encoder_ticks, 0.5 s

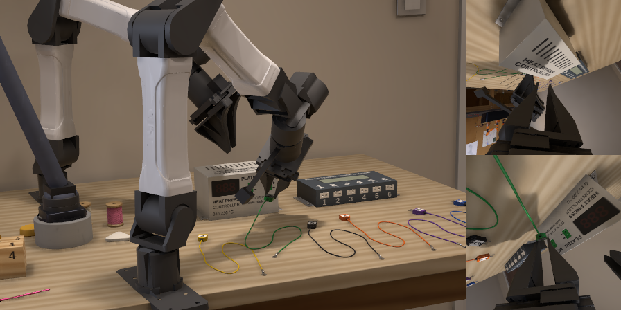R joints 20 4 127 12 58 -4, 371 -96 55, 31 67 -67, -64 67 37, 15. L joints 56 4 104 33 104 -13, 329 -4 135, 54 -36 -76, 80 51 32, 19. Camera -326 -1316 413, 44 87 -20, 89 -46 -4
2272,2088,3490,2185,2709,1999,15,2682,2095,3236,2428,3231,1900,19

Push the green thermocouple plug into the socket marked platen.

2199,2177,3366,2366,2498,1924,5,2738,2132,3228,2372,3253,1722,19
